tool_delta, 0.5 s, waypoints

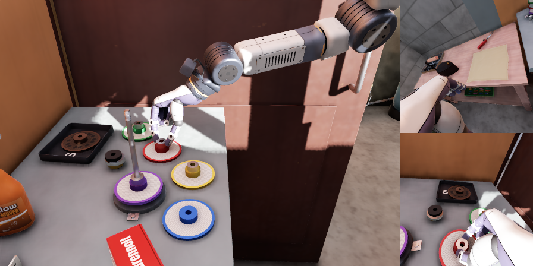R -95 376 595, -23 90 -36, -84 0 54, 10, tips 16 28 124, 15 62 126, 6 45 63, -10 42 57, -22 42 51. L 245 194 -19, 0 100 0, 85 0 53, 96, tips 15 12 123, 21 -106 124, 4 -106 125, -13 -107 122, -28 -104 102. Base. Camera 410, -1 52 85, 100 1 0

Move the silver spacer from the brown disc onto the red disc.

R499500501499500501517t500486499i500518499m500501503r500498502l501498502 L500500500
